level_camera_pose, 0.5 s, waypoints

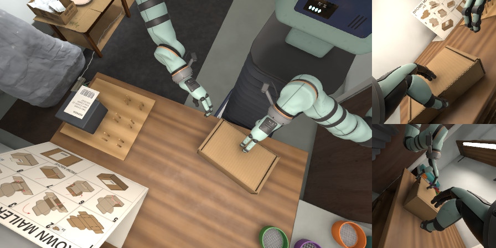R 45 559 256, 20 91 -35, 57 -40 -72, 46, tips 12 10 105, 18 69 106, 3 68 105. L 195 579 159, -9 100 -1, 62 7 78, 58, tips 13 -5 105, 18 -73 105, 3 -79 105. Base. Camera 662, -2 94 34, 100 2 0
R511640314520591465557460428046t500500500i500500500m500500500 L549645290491600499562507578058t500500500i500500500m500500500 B500500500

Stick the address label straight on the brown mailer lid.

R478633318510584447529447420019t500511500i500488500m500489500 L549637278494600496594507534032t500488500i500512500m500515500 B500501500
